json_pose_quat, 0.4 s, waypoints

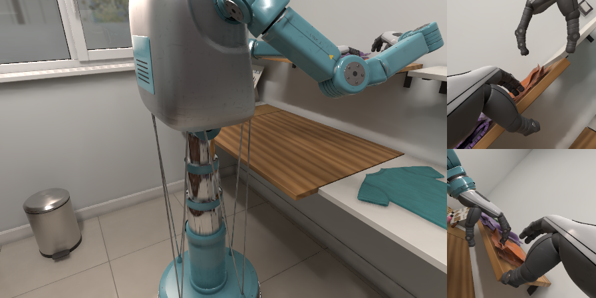R 593 -224 1200, 36 57 -74, 40 63 67, 75, tips 15 2 124, 22 92 125, 4 92 125. L 599 -115 1148, 61 -22 -76, -71 26 -65, 65, tips 15 -6 124, 21 -87 126, 4 -87 126. Base. Camera -379 -839 1328, 45 79 -41, 87 -50 -2
{"right": {"position": [0.593, -0.224, 1.200], "rotation": [0.100, 0.259, 0.896, 0.346], "gripper": 0.075, "thumb": [0.015, 0.002, 0.124], "index": [0.022, 0.092, 0.125], "middle": [0.004, 0.092, 0.125]}, "left": {"position": [0.599, -0.115, 1.148], "rotation": [0.198, -0.538, 0.769, -0.284], "gripper": 0.065, "thumb": [0.015, -0.006, 0.124], "index": [0.021, -0.087, 0.126], "middle": [0.004, -0.087, 0.126]}, "base": [0.000, 0.000, 0.000]}

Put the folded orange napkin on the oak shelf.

{"right": {"position": [0.591, -0.215, 1.189], "thumb": [0.015, 0.001, 0.124], "middle": [0.004, 0.091, 0.125]}, "left": {"position": [0.599, -0.115, 1.146], "rotation": [0.196, -0.538, 0.770, -0.282], "gripper": 0.063, "thumb": [0.015, -0.007, 0.125], "index": [0.022, -0.085, 0.126], "middle": [0.004, -0.086, 0.126]}}
